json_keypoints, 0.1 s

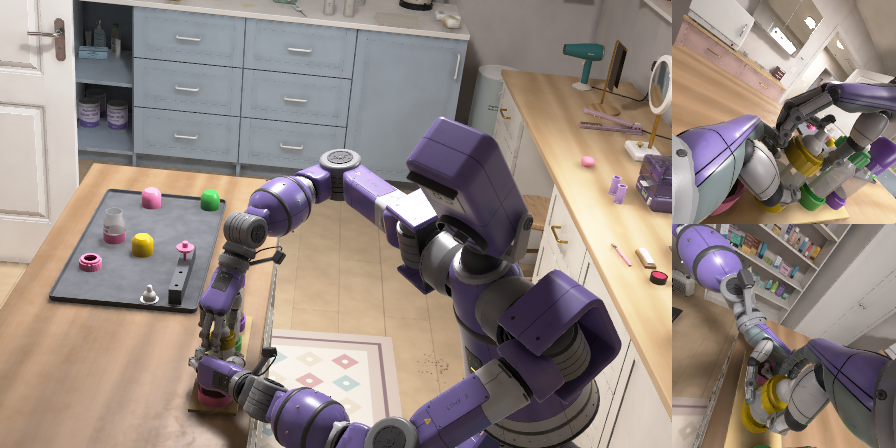R 418 -343 99, 0 0 -100, 80 60 0, 57, tips 15 11 124, 24 82 125, 6 83 125, -10 40 66. L 420 -338 57, -48 -82 -31, -87 50 0, 49, tips 15 -15 124, 23 -78 125, 6 -79 125, -10 -43 56. Base. Camera 1054 1030 1155, -48 -75 -46, -86 49 10
{"right": {"points": [418.0, -342.2, 218.9, 387.0, -365.7, 99.0, 448.9, -319.6, 98.8], "thumb": [14.7, 10.5, 124.4], "index": [23.8, 82.5, 125.1], "middle": [6.0, 82.9, 125.2], "ring": [-9.9, 40.2, 66.0]}, "left": {"points": [477.3, -239.1, 93.8, 390.2, -320.7, 57.1, 449.8, -355.2, 57.1], "thumb": [14.9, -14.8, 124.3], "index": [23.4, -78.4, 125.4], "middle": [6.1, -78.9, 125.2], "ring": [-9.9, -43.3, 56.0]}, "base": [0.0, 0.0, 0.000]}

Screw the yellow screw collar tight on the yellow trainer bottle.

{"right": {"points": [417.8, -342.6, 218.8, 387.5, -366.1, 98.8, 448.9, -319.6, 98.9], "thumb": [14.6, 10.9, 124.4], "index": [23.8, 82.1, 125.1], "middle": [6.0, 83.1, 125.3], "ring": [-10.0, 40.3, 65.2]}, "left": {"points": [477.3, -239.0, 93.5, 396.6, -324.4, 56.9, 443.2, -351.4, 56.9], "thumb": [17.6, -51.9, 114.2], "index": [21.7, -59.6, 121.5], "middle": [5.4, -62.2, 120.8], "ring": [-9.9, -43.4, 56.0]}, "base": [0.0, -0.2, 0.000]}
